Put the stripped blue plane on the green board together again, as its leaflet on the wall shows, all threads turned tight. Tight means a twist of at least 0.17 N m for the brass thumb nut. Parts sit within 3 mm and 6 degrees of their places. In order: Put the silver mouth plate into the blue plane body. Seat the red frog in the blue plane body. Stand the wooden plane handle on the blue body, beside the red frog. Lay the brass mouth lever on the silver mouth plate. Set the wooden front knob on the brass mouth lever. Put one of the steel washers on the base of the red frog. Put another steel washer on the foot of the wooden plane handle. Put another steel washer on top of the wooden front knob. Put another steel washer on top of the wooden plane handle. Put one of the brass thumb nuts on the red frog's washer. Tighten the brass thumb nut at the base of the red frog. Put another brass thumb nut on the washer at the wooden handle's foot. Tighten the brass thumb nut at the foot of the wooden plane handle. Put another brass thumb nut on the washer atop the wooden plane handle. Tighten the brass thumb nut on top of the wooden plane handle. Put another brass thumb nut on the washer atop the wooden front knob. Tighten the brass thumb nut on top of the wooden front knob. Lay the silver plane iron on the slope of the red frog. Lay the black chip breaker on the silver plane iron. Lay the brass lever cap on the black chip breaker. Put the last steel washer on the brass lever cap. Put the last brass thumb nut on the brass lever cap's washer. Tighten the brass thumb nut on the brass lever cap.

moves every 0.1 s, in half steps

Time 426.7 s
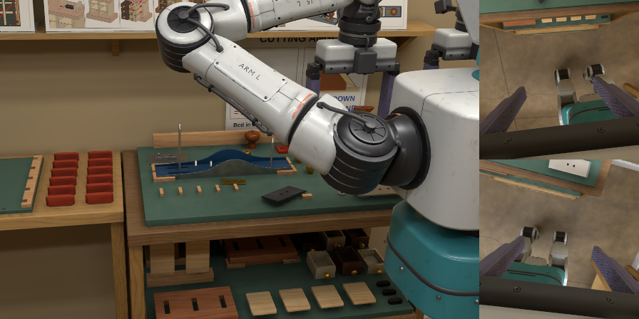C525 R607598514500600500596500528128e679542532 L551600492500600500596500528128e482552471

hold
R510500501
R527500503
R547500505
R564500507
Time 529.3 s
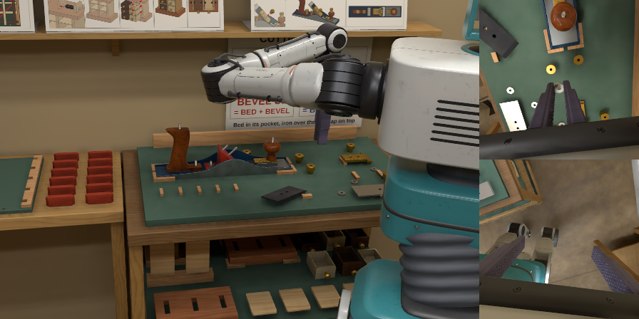C525 R670598528500600500596500473128e735552496 L554645595500600501481499598017e494595557

L398478483499490503500
L398480483498488501500
L398482483500488500500
L396486484500488500500
L395490487498488501500
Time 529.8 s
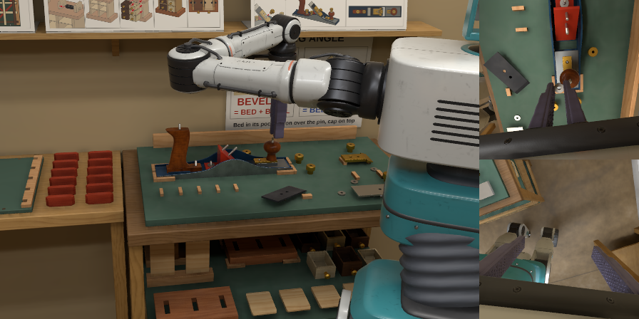C525 R670598528500600500596500473128e734552496 L525640590500600501471499596017e478582535

L396496488498488501500
L396504488500488500500
L395512489501488502500
L397520490499488503500
L401530493498490501500e495480459
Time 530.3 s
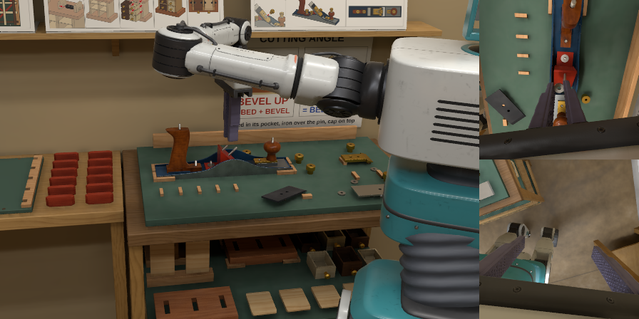C525 R670598528500600500596500473128e734552496 L497643587500600500460500592017e473570517

L405540495500490500500
L420544498501492502500
L436544498501494502500
L456536500
L470526501
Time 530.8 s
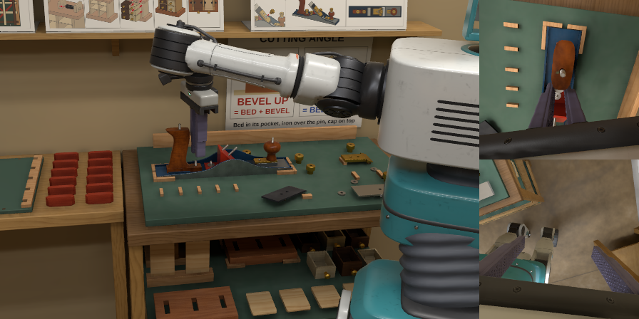C525 R670598528500600500596500473128e734552496 L479654587500600500455500589017e473568514

L486516499
hold
L500500500
hold
hold
L502504499
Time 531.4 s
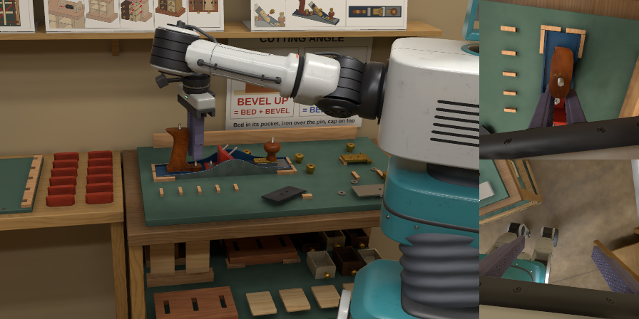C525 R670598528500600500596500473128e734552496 L477655587499600500455500589017e473568514

L502508496
L501510495
L501508497
L500506500
L500506500
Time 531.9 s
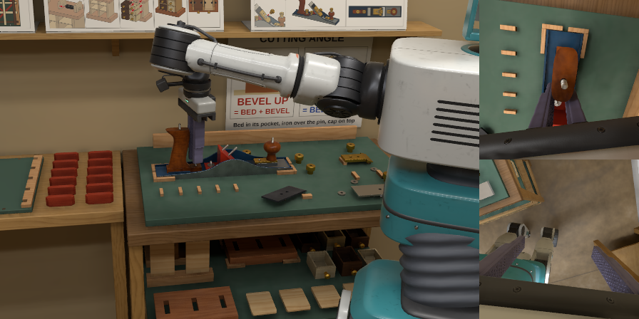C525 R670598528500600500596500473128e734552496 L478657586499600500455500589017e473568514

L500508500
L500508500
L500510500
L500510500
L500510500
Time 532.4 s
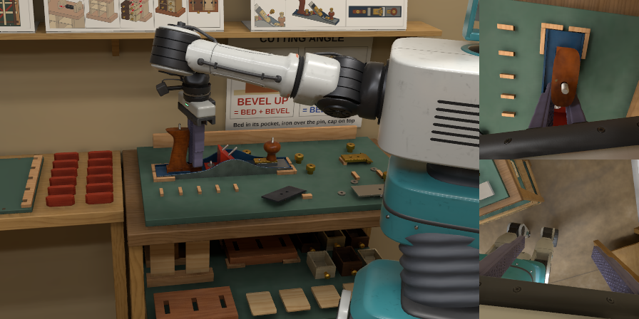C525 R670598528500600500596500473128e734552496 L478660586499600500455500589017e473568515

L500510500
hold
hold
L500504500500500500510
L500504500500500500508
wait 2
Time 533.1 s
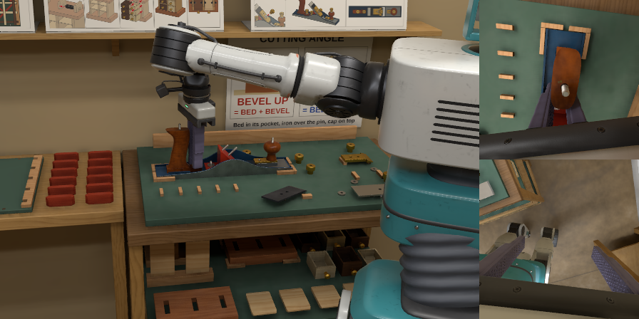C525 R670598528500600500596500473128e734552496 L478661586500600500455500589025e473569515

hold
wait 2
L500492500
L500476500
L504462502500506500500
L510458501500514500512
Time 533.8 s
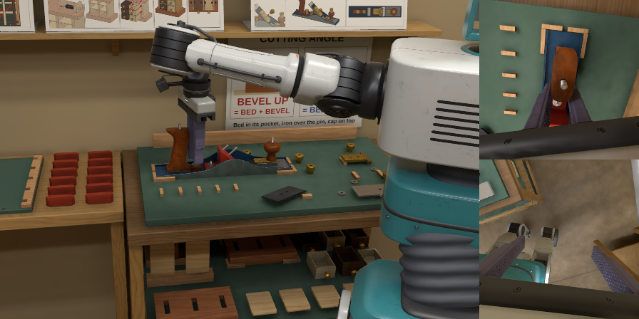C525 R670598528500600500596500473128e734552496 L478656586500600500457500590025e473568514

L529456506503524501500
L554456513503536501500
L575460517501542502500
L590470520500544500500
L595478521500544500500
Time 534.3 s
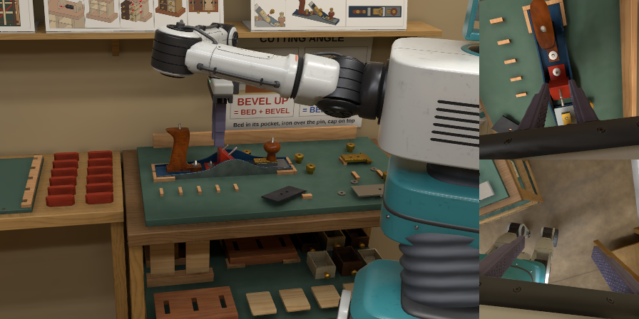C525 R670598528500600500596500473128e734552496 L494645590499600502489498599037e473570517

L596484518500542500500
L598486517500542500500
L599488515500542500500
L600490514500542500500
L599492512498542501500
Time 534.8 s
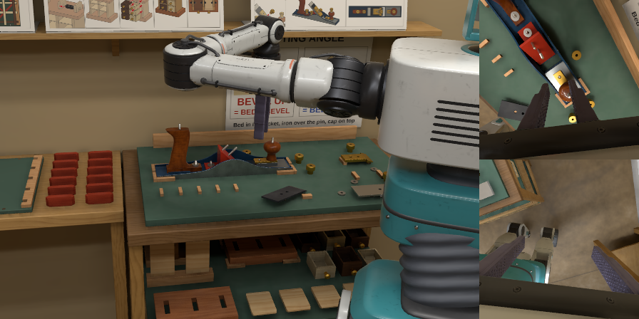C525 R670598528500600500596500473128e734552496 L521641594499600503530498595037e477581533

L598494510498542501500e540544576
L600496509500542500500e545534573
L601500506500542500500
L600506505498540501500
L600512505498536501500
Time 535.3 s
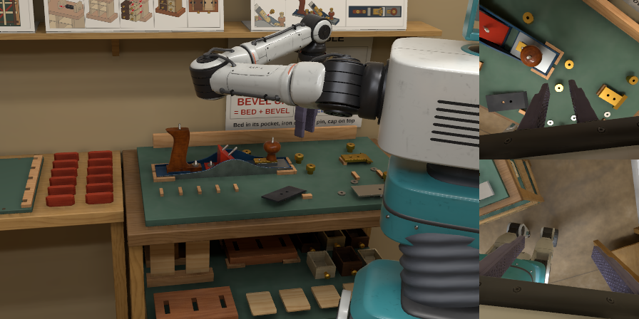C525 R670598528500600500596500473128e734552496 L549641597499600502565500576037e491592554

L600518505499534498500e565524560
L599524503499530498500e561508553
L594528503499526498500e562508547
L593532504499522498500
L593536504499520498500
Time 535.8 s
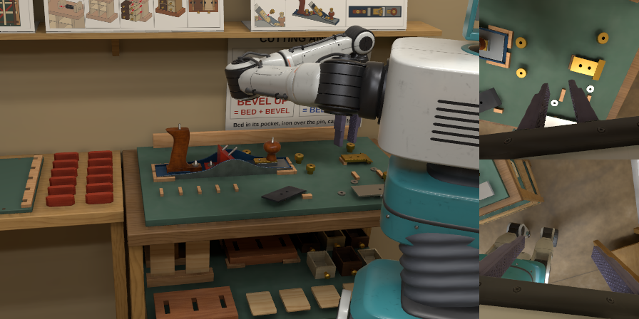C525 R670598528500600500596500473128e734552496 L576647598499600500583500555037e509597569

L585536504499516498500
L572534505500512500500
L555528503500510500500
L540520502501506497500
L524512502501504497500
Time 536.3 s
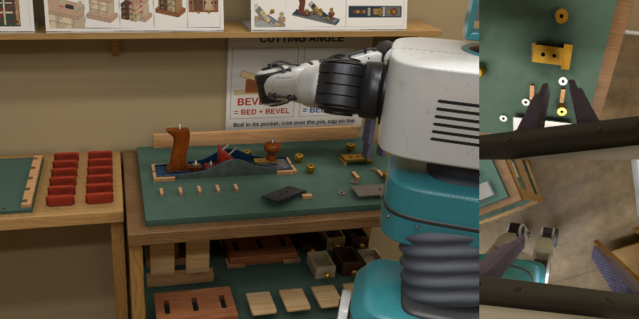C525 R670598528500600500596500473128e734552496 L594656599499600499589501546037e525602574

L510504501
hold
hold
L498510501500500500492
L499520503
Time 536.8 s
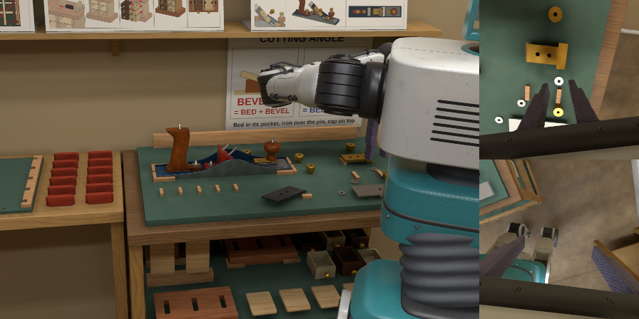C525 R670598528500600500596500473128e734552496 L595657599500600499589501545037e526603575

L499530503
L500532500
L500528500
L500522500
L500518500
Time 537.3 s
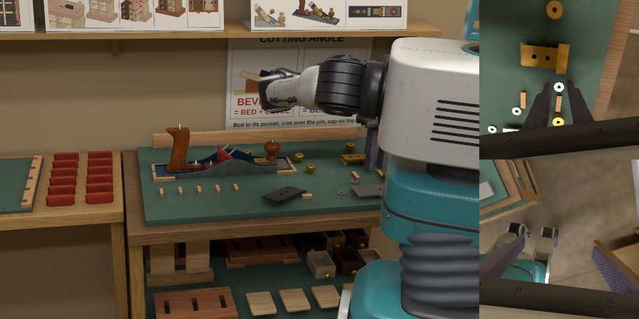C525 R670598528500600500596500473128e734552496 L595665599500600499589501545029e526606573

L500512500
hold
hold
L500504500500500500471
hold
hold
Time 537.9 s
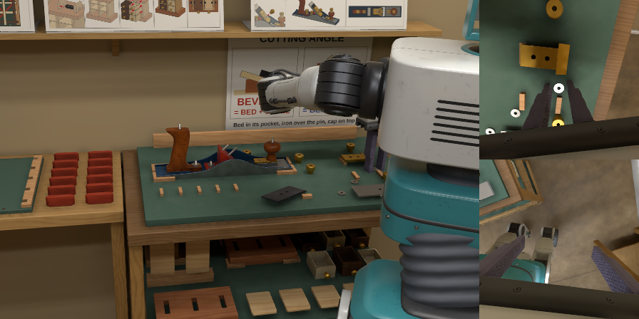C525 R670598528500600500596500473128e734552496 L595666599500600500589500545029e526607573

hold
hold
hold
hold
L500494500
L500480500
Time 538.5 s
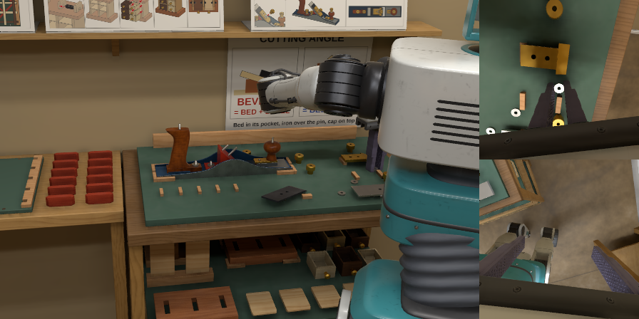C525 R670598528500600500596500473128e734552496 L595665599500600500589500545018e526606573

L500468500
L500468500e500480507
L500480500
hold
hold
hold
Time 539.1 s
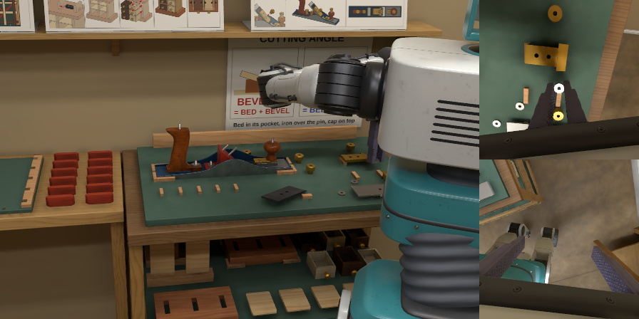C525 R670598528500600500596500473128e734552496 L595659599500600500589500545018e526603574

L487494501
L468488500503500501500
L439480498503496501500
L413472497501492502500
L401468497500488500500
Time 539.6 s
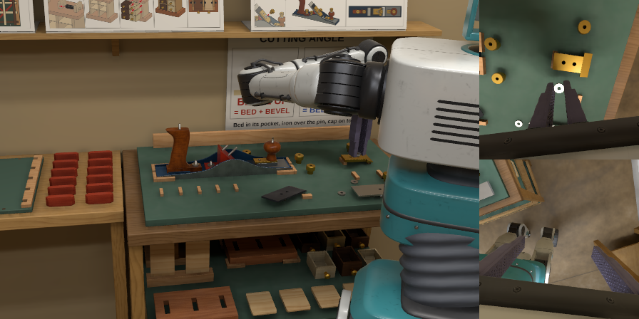C525 R670598528500600500596500473128e734552496 L580654599499600502587500548018e514601570

L401468497500486500500
L401468497498488501500
L401468497498488501500
L401468497498486501500
L401470497498486501500
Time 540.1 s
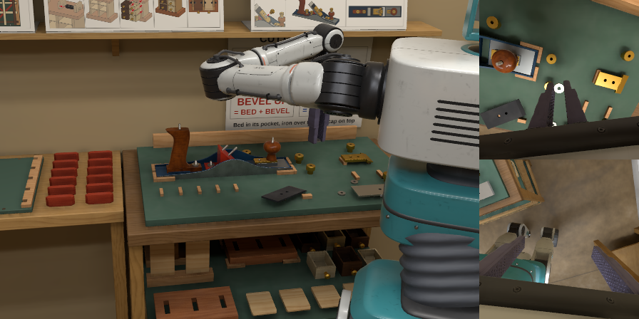C525 R670598528500600500596500473128e735552496 L552645598500600501580499559018e494593557

L401472497498488501500
L403478496498488501500
L415488496498490501500
L431496496498492501500
L451502499
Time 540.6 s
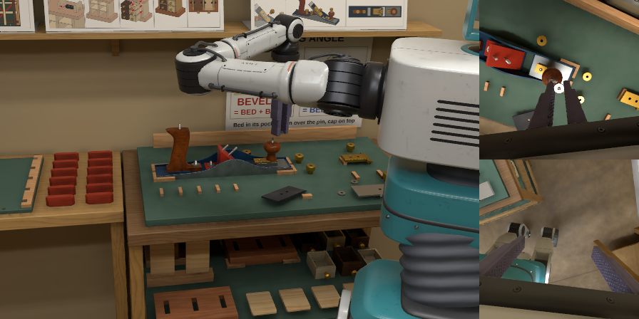C525 R670598528500600500596500473128e734552496 L529641597500600500575500567018e481585542

L469504499
L486504499
hold
hold
hold
L500502500
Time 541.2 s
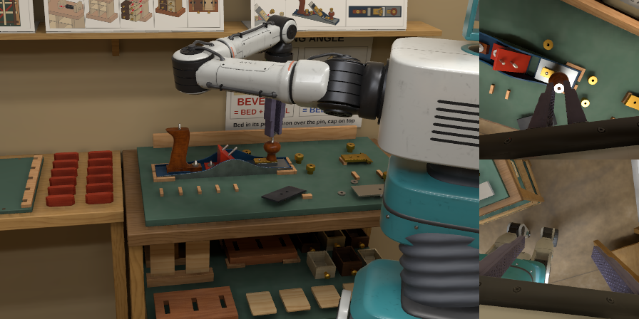C525 R670598528500600500596500473128e734552496 L527642597499600500575501567018e480584539

L501506497
L501508497
L500508500
L500508500
L500506500
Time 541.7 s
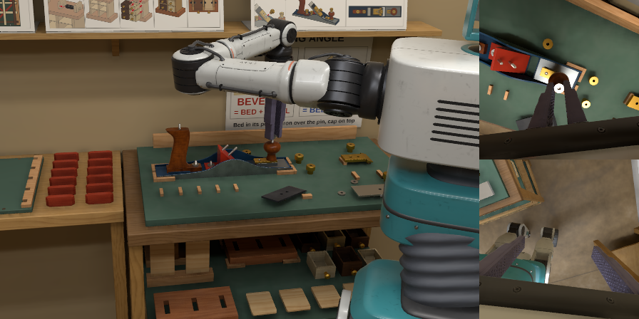C525 R670598528500600500596500473128e734552496 L527644596499600500575501567018e480584539

L500506500
L500510500
L500512500
L500510500
L500510500
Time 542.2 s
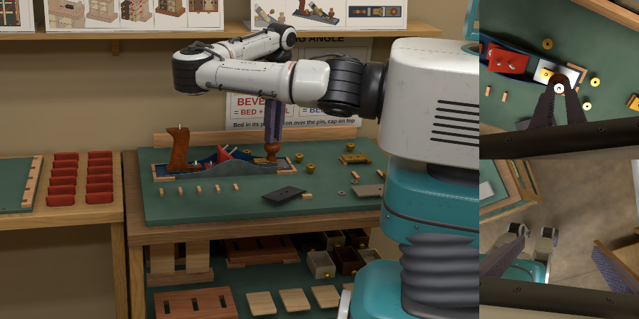C525 R670598528500600500596500473128e734552496 L527646596499600500575501567018e480585538

L500510500
L500506500
L500504500
hold
hold
L500500500
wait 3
L500500500500500500510
L500500500500500500507
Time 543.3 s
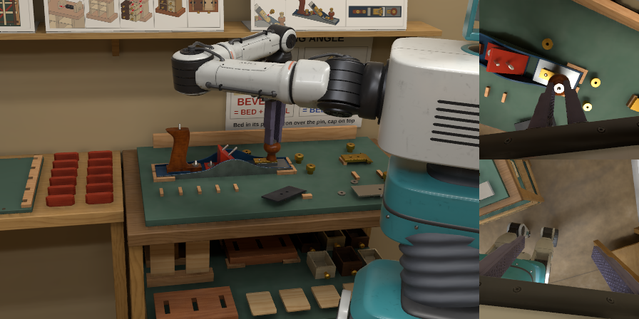C525 R670598528500600500596500473128e734552496 L527647596499600500575501567018e480585538

hold
hold
L500496500
L500484500
L504474500
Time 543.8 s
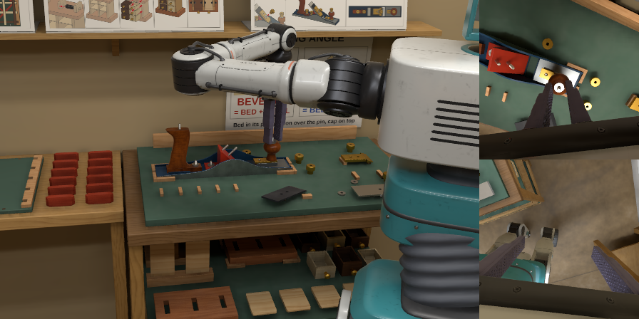C525 R670598528500600500596500473128e734552496 L527646596499600500575501567025e480585538

L513476495
L529488486500508500500
L553504476500528500500
L572518468499548498512
L582526466497558499500
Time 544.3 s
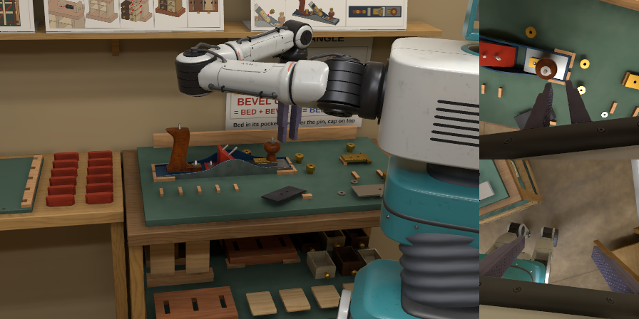C525 R670598528500600500596500473128e734552496 L538644591500600500587500550025e482587542

L588528468500560500500
L591526470500558500500
L593524474499558498500
L593524476499556498500
L586524478500552500500e557530550
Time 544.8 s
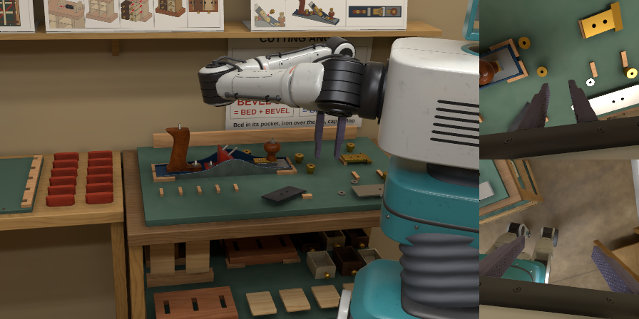C525 R670598528500600500596500473128e734552496 L563651584500600500600500496037e495597556

L577520481500542500500e553522543
L563516485499530498500
L546514487499520498500
L529510490502512499500
L513504495
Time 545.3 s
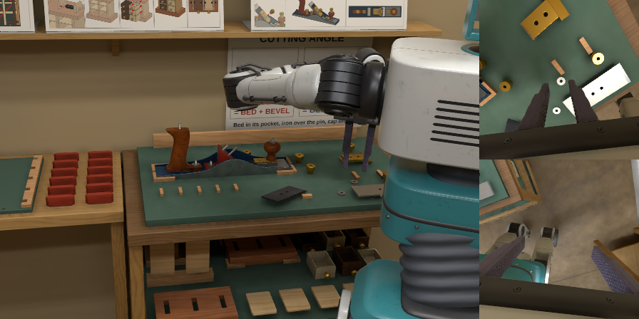C525 R670598528500600500596500473128e734552496 L578656580499600500595501469037e506602565

L503502498
L500500500499500498500
L500500500
hold
L500504500500500500492
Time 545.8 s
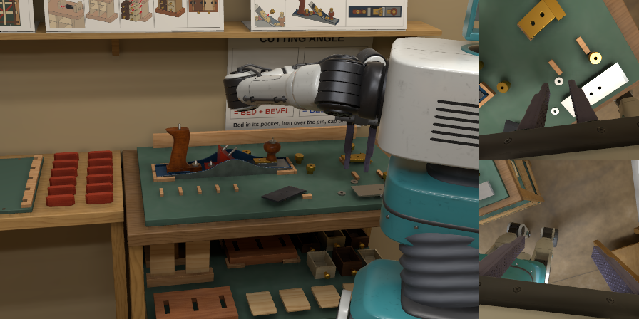C525 R670598528500600500596500473128e734552496 L579656579500600500595500469037e506602565

L500514500
L499524503
L501532502
L500532500
L500526500
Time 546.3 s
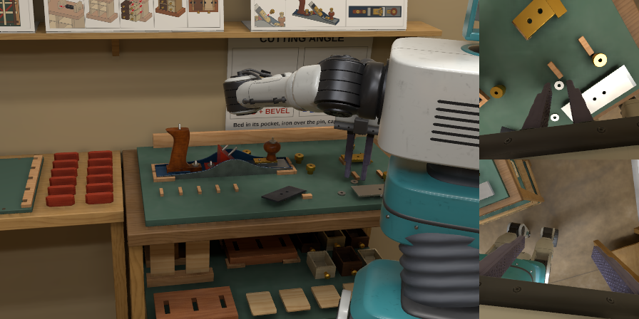C525 R670598528500600500596500473128e734552496 L579663579500600500595500469029e506605564

L500520500
L499516498
L500510500
hold
hold
L501504502500500500471
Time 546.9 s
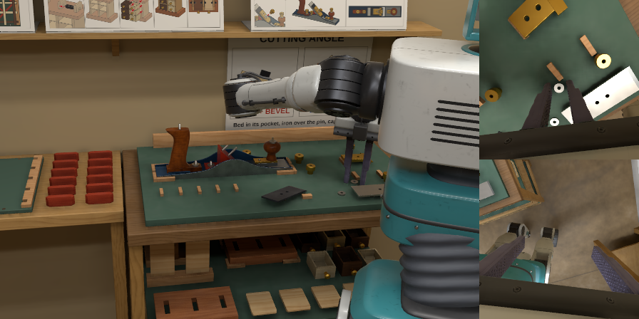C525 R670598528500600500596500473128e734552496 L579666579500600500595500469029e506606563

hold
hold
hold
hold
L500504500
L500500500
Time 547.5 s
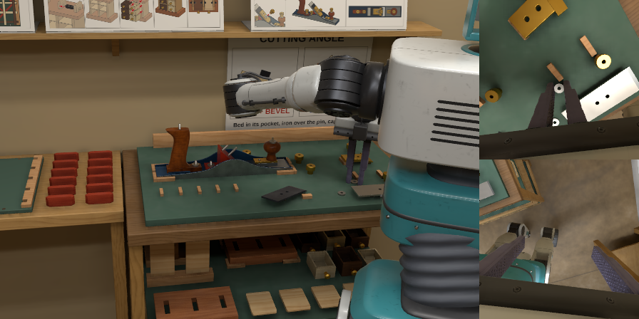C525 R670598528500600500596500473128e734552496 L579666580500600500595500469018e506606563

L500490500
L500476500
L500466500
L500470500
hold
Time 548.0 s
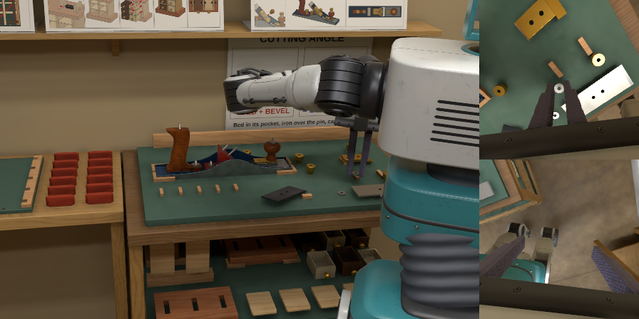C525 R670598528500600500596500473128e734552496 L579659580500600500595500469018e506604564

hold
L499500498
hold
L496498500498500501500
L487496501496500500500
L466490501492498498500
L433482500492490498500
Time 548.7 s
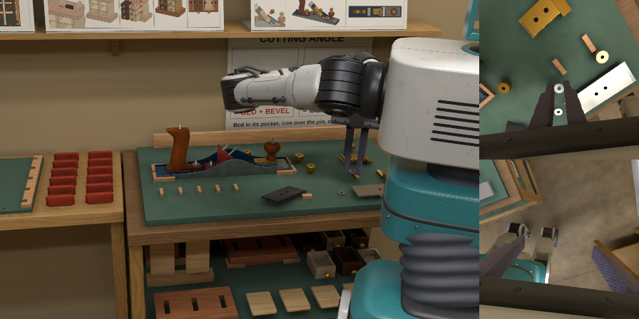C525 R670598528500600500596500473128e734552496 L575658580500600497595499469018e503602562

L408474500492484498500
L401470500493484500500
L403468501494486501500
L404466502495486503500
L405464504495486503500
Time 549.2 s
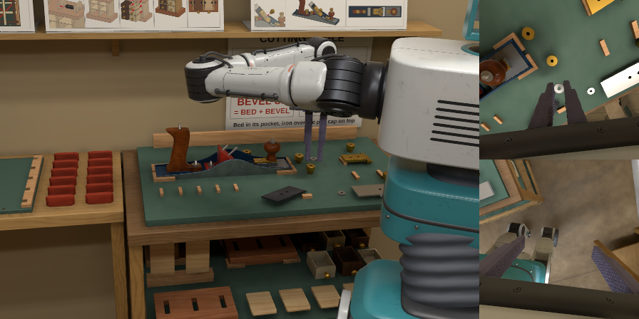C525 R670598528500600500596500473128e734552496 L549650580502600491599496483018e484590546

L405460504497488502500
L405458504498486501500
L405458504499486503500
L408458505500486504500
L409456506500486504500
